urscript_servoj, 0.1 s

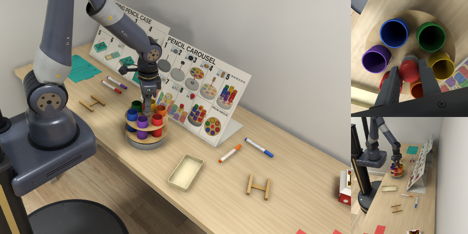R joints 20 24 113 -1 44 -165, 366 -115 151, -1 0 -100, 57 82 -1, 29. Torso joints 538. Base. Camera -305 -831 907, 59 50 -63, 69 -72 7
servoj([0.3531, 0.4137, 1.9656, -0.0117, 0.7726, -2.8741])
rq_move(188)
set_torso([0.538])
set_base([0.000, 0.000, 0.0000])

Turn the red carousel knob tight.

servoj([0.3523, 0.4125, 1.9685, -0.0120, 0.7664, -2.4717])
rq_move(202)
